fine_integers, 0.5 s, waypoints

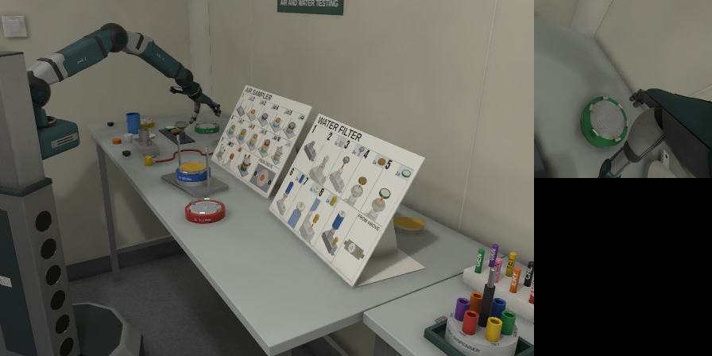R 773 -219 906, 3 -2 -100, 95 -31 4, 96, tips 17 -35 108, 21 127 110, 4 122 112. Base. Camera -1049 -1174 1412, 88 32 -36, 34 -94 0
77289,-21868,90571,25140,18288,296,9600,1652,-3489,10834,2066,12715,11016,382,12185,11195,0,0,0

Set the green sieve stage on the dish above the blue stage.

78934,-20953,89942,24941,18564,307,9600,1507,-3211,10972,2106,12543,11060,404,12799,10993,23,0,1
